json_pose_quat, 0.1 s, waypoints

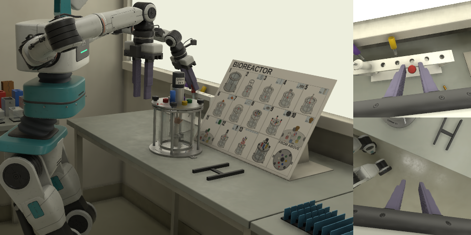R 400 -270 280, 0 0 -100, 78 -62 0, 36. L 553 488 174, 38 29 -88, 60 -80 0, 34. Base. Camera 585 -1874 607, -4 97 -24, 100 5 4
{"right": {"position": [0.400, -0.270, 0.280], "rotation": [0.002, 0.900, 0.436, -0.001], "gripper": 0.036}, "left": {"position": [0.553, 0.488, 0.174], "rotation": [0.079, -0.920, -0.305, -0.235], "gripper": 0.034}, "base": [0.000, 0.000, 0.000]}

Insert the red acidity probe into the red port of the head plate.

{"right": {"rotation": [0.000, 0.899, 0.439, 0.002]}, "left": {"position": [0.553, 0.488, 0.167], "rotation": [0.076, -0.919, -0.310, -0.233]}}
